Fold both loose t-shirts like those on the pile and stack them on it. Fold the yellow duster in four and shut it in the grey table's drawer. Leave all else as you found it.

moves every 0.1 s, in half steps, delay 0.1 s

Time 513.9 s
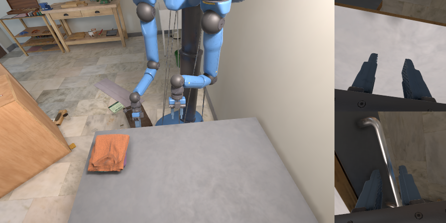C548 R432726418503582443500557582030e463661524 L502684404496595469600505503042e561660469

R499458525501502499500
R497458524504500499500
R496458522506500500500
R496456522
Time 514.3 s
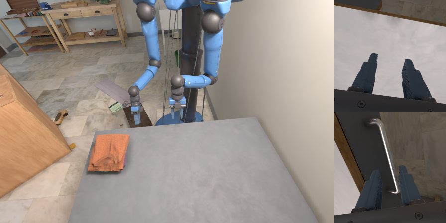C548 R432716424503583444501556583030e465661529 L502684404496595469600505503042e561660469

R496456522506500500500
R496456522
R493454519506500500500
R493456517
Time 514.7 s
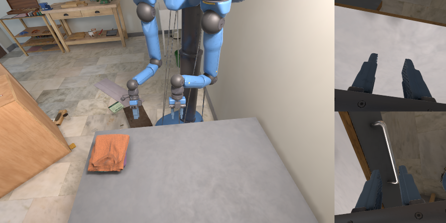C548 R431706429502585447501553585030e467660531 L502684404496595469600505503042e561660469

R495464512503500500500
R497474511504500499500
hold
R500496500
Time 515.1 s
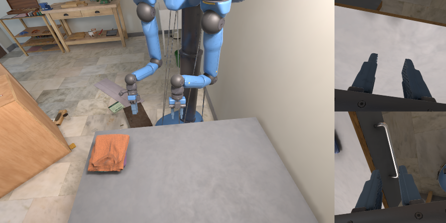C548 R430699432502586450501550586030e467660531 L502684404496595469600505503042e561660469

hold
hold
hold
hold
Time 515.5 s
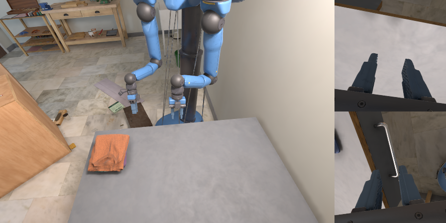C548 R430699432503586450501550586030e467660531 L502684404496595469600505503042e561660469

hold
hold
hold
hold
